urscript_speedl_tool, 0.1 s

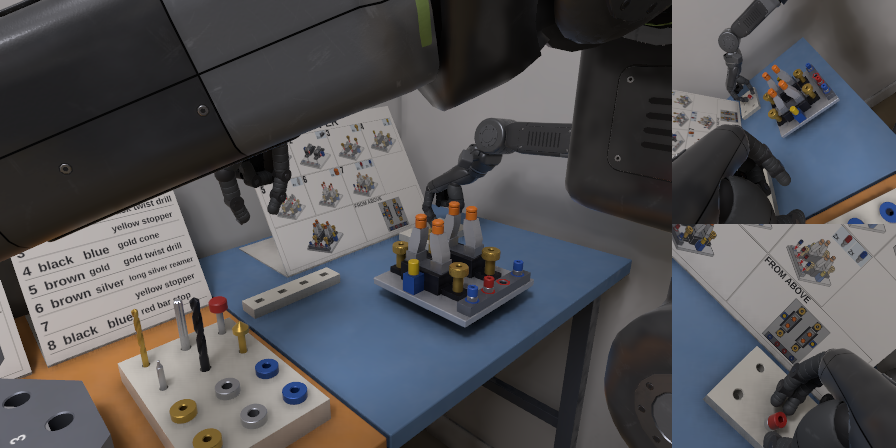R 217 386 995, 0 100 0, -77 0 64, 22, tips 15 28 124, 24 65 125, 7 66 125, -10 40 66, -22 39 60. L -96 175 524, 0 100 0, -73 -1 -68, 14, tips 15 -26 124, 15 -67 126, 6 -43 74, -10 -40 66, -21 -39 59. Base. Camera 425, -2 36 93, 100 4 0

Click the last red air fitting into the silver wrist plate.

speedl(in_tool([0.000, 0.000, 0.000, 0.00, 0.00, 0.00]), a=5) # right
rq_move(196) # right
set_thumb([0.000, 0.000, 0.000]) # right
set_index([0.000, 0.000, 0.000]) # right
set_middle([0.000, 0.000, 0.000]) # right
set_ring([0.000, 0.000, 0.000]) # right
set_little([0.000, 0.000, 0.000]) # right
speedl(in_tool([0.000, 0.000, 0.000, 0.00, 0.00, 0.00]), a=5) # left
rq_move(219) # left
set_thumb([0.000, 0.000, 0.000]) # left
set_index([0.000, 0.000, 0.000]) # left
set_middle([0.000, 0.000, 0.000]) # left
set_ring([0.000, 0.000, 0.000]) # left
set_little([0.000, 0.000, 0.000]) # left
set_base([0.000, 0.000, 0.00])
